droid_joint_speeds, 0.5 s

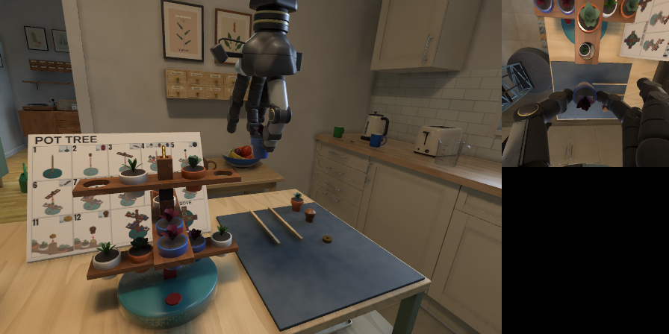R joints -19 20 -14 108 5 51 19, 656 78 316, 5 -2 -100, 96 -27 5, 38, tips 0 -33 175, 30 98 175, 0 28 178, -30 100 174. Torso joints 615. Camera 285 389 399, 75 -59 -29, -60 -80 5

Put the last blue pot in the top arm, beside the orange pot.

[-0.11, 0.14, 0.06, -0.16, 0.01, 0.02, 0.17, 0.85, 0.000, 0.000, 0.000, 0.000, -0.006, 0.002, 0.000, 0.000, 0.000, 0.000, -0.002, 0.001, 0.000]
